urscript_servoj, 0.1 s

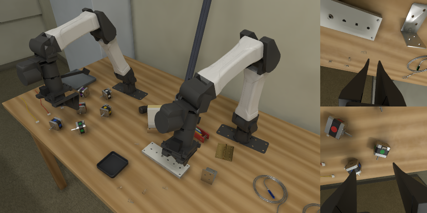R joints -1 20 79 77 87 0, 397 -298 127, 7 6 -100, 1 100 6, 75. L joints 20 4 107 52 97 20, 364 196 93, 32 2 -95, -2 100 2, 18. Camera 776 402 676, -64 -45 -62, -57 82 -1
servoj([-0.0225, 0.3559, 1.3712, 1.3449, 1.5122, -0.0081]) # right
rq_move(0) # right
servoj([0.3521, 0.0669, 1.8615, 0.9124, 1.7001, 0.3468]) # left
rq_move(193) # left

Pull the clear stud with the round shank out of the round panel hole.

servoj([0.5050, 0.0184, 1.9876, 0.7771, 1.7719, 0.4832]) # left
